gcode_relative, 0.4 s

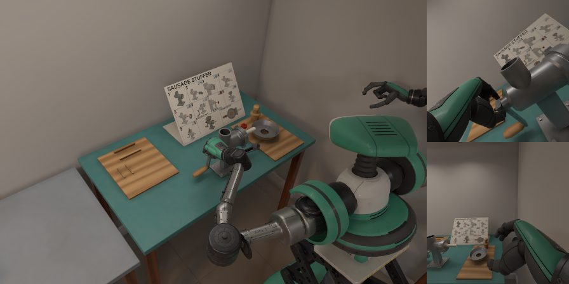R 353 -324 359, 43 66 -61, 88 -16 45, 50, tips 15 14 125, 24 79 125, 6 79 125, -10 40 66, -22 39 60. L 563 296 159, 50 7 -86, -85 -14 -50, 14, tips 15 -29 124, 14 -70 126, 6 -45 62, -10 -43 56, -22 -42 51. Base. Camera -237 807 1070, 62 -41 -67, -51 -86 4

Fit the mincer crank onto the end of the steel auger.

T1 G91 G1 X0.0 Y0.0 Z0.0 A0.0 B0.0 C0.0 S50.1
T2 G91 G1 X0.0 Y0.0 Z0.0 A0.0 B0.0 C0.0 S31.6
T2 M100 (thumb) -0.1 12.3 0.1
T2 M100 (index) 0.9 -13.5 -0.9
T2 M100 (middle) 0.0 0.7 6.5
T2 M100 (ring) 0.2 2.0 5.8
T2 M100 (little) 0.0 1.6 4.8
